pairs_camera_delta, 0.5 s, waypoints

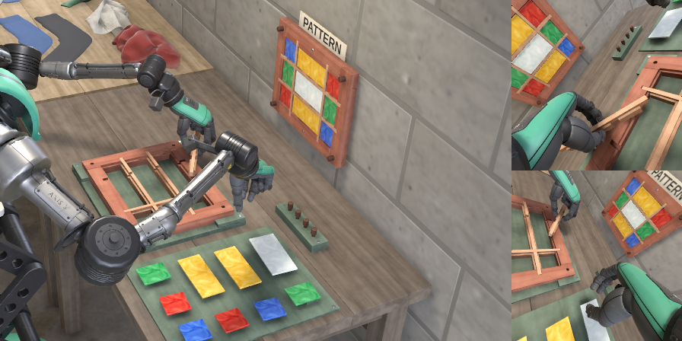R -26 63 1747, -7 82 57, 36 -51 78, 26, tips 15 26 124, 24 67 125, 7 67 125, -10 41 66, -21 39 59. L -145 -52 1992, -7 82 57, -100 -5 -5, 11, tips 14 -33 124, 23 -58 126, 7 -59 125, -10 -41 57, -22 -41 51. Base. Camera 1159, 7 -82 -57

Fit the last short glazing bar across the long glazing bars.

R: position x=+0 y=+0 z=+0 grip=-1 thumb thumb_x=+0 thumb_y=+0 thumb_z=+0 index index_x=+0 index_y=-1 index_z=+0 middle middle_x=+0 middle_y=-1 middle_z=+0 ring ring_x=+0 ring_y=+0 ring_z=+0 little little_x=+0 little_y=+0 little_z=+0 | L: position x=-40 y=+6 z=-14 rotation rx=-1.8 ry=+17.0 rz=+11.7 grip=-11 thumb thumb_x=+2 thumb_y=-19 thumb_z=-7 index index_x=-2 index_y=+10 index_z=-4 middle middle_x=-1 middle_y=+9 middle_z=-4 ring ring_x=+0 ring_y=-2 ring_z=-1 little little_x=+1 little_y=+1 little_z=+1 | base forward=+0 left=+0 turn_left=+0.0
